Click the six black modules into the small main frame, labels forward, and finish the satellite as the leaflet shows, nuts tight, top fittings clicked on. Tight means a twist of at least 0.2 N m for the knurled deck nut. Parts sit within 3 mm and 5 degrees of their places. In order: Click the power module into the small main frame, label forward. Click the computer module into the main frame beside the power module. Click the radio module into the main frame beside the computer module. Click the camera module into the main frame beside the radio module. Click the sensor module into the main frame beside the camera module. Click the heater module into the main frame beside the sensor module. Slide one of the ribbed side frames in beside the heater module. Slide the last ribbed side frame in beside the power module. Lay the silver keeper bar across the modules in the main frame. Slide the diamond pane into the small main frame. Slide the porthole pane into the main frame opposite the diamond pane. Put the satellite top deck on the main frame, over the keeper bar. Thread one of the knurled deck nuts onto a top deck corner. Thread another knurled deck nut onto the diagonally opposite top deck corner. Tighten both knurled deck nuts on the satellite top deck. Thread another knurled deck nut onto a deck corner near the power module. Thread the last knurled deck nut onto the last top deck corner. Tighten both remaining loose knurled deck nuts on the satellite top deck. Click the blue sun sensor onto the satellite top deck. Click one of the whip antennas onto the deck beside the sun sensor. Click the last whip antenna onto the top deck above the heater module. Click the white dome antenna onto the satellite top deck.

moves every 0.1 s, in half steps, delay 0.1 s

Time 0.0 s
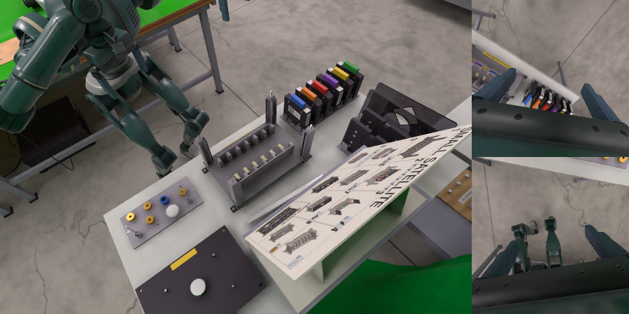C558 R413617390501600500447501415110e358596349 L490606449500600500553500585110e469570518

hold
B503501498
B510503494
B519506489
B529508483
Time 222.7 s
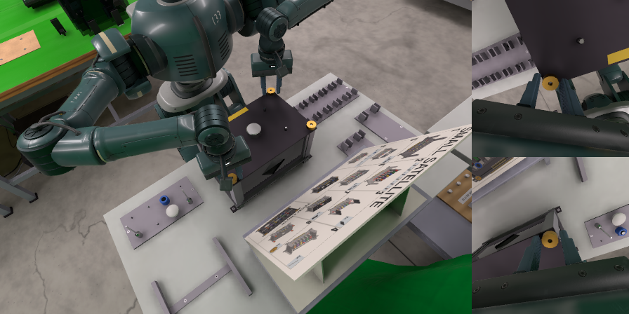C558 R484645324505600500417504444033e406589316 L512646398500600500400500498032e572581443

R500500500496404500500
R500500500498426502500
R500500500498454502500e502498500
R500500500498480500500
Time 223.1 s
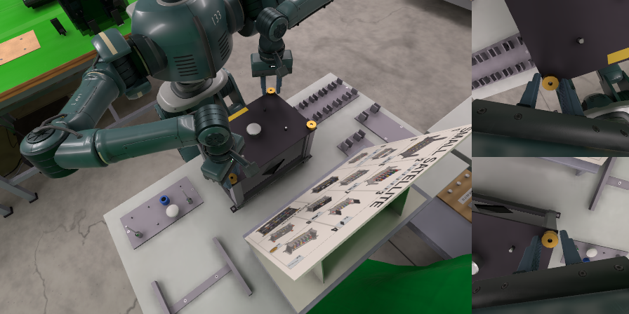C558 R484645324505600500459502409033e406591315 L512646398500600500400500498032e572581443

hold
R500500500500500500500
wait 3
R500502500
hold
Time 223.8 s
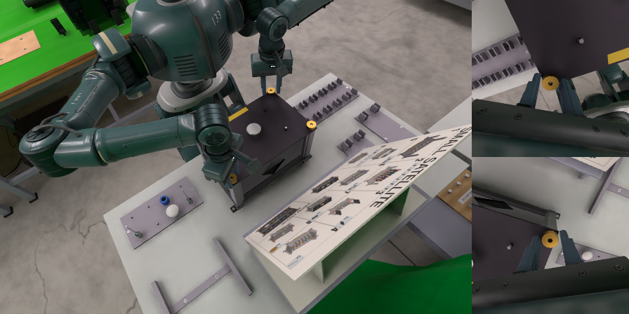C558 R484645324505600499461502408033e406590315 L512646398500600500400500498032e572581443

hold
hold
R500500500500500500468 L500502500500500500468
hold
hold
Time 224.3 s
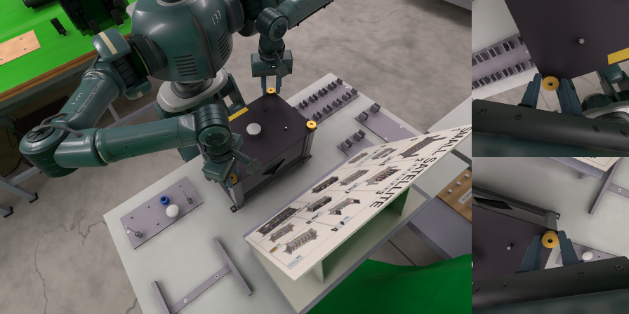C558 R484645325505600500461502408025e406591315 L512646398500600500400500498025e572581443

hold
R500500500502512500500
R500500500502532500500
R500500500502560500500
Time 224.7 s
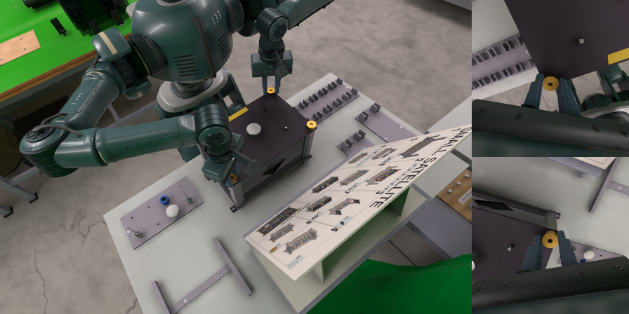C558 R484645325505600500451502413025e406590315 L512646398500600500400500498024e572581443

R500500500504586498500
R500500500506600498500e498486504
R500500500506606498500
R500500500506608498500
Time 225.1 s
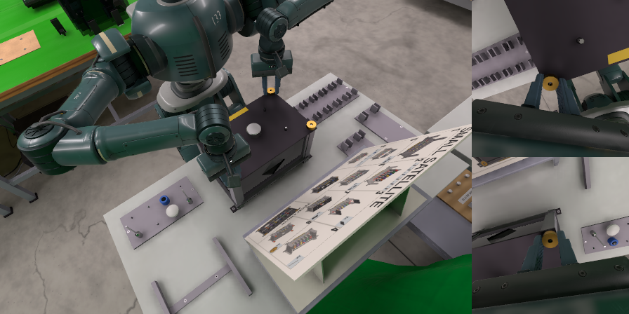C558 R484646325504600499407504463025e406588316 L512646398500600500400500498024e572581443

R500500500506608498500
R500500500504606498500
R500500500504606498500e496484504
R500500500504608498500 L500500500500512500500
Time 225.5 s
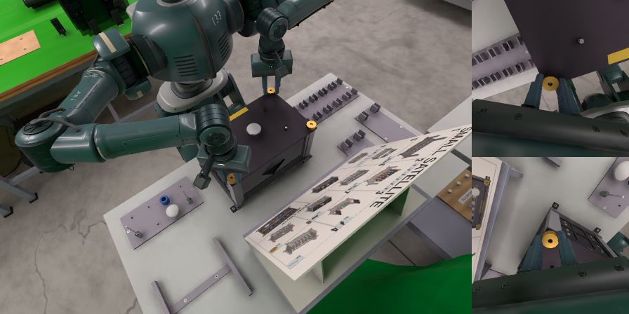C558 R484646325504600499408504540025e406586316 L512646398500600500400500498024e572581443

R500500500504608498500 L500500500500532500500
R500500500504608498500 L500500500500558500500e500504498
R500498500504606498500 L500500500500584500500
R500498500506608498500 L500500500500602500500
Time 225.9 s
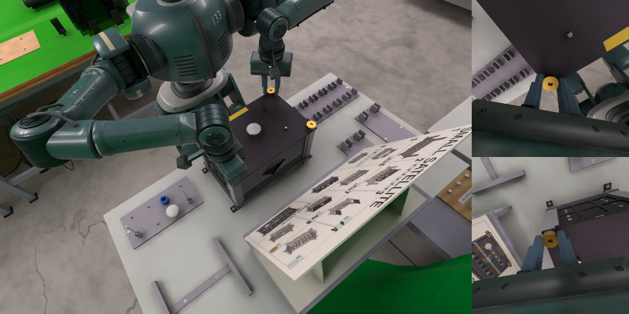C558 R484646325505600499463503593025e406584317 L512646398500600500407500537024e573583442

R500498500506608498500e498486504 L500500500500608500500
R500498500506606498500 L500500500500608500500
R500498500506606500500 L500500500500606500500e502508498
R500498500506608500500 L500500500500606500500
